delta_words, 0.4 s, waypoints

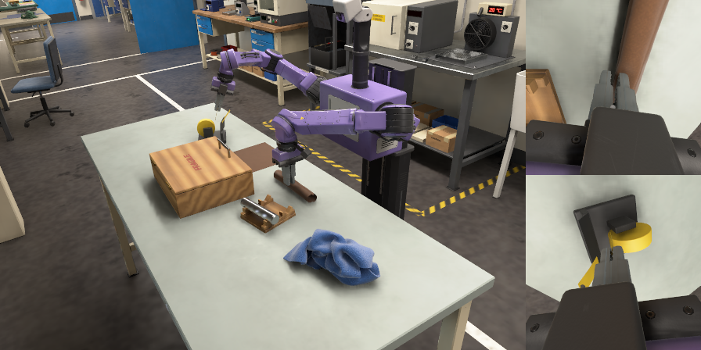R -239 605 1715, -34 94 -3, -94 -34 -8, 1. L 36 719 1250, 0 100 0, 87 0 50, 8. Base. Camera 1644, -4 48 87, 100 8 0

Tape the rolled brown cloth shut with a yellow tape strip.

R left 2 down 1 near 1 tipaway 0 close 1 L down 4 tipaway 0 open 1 B500500500
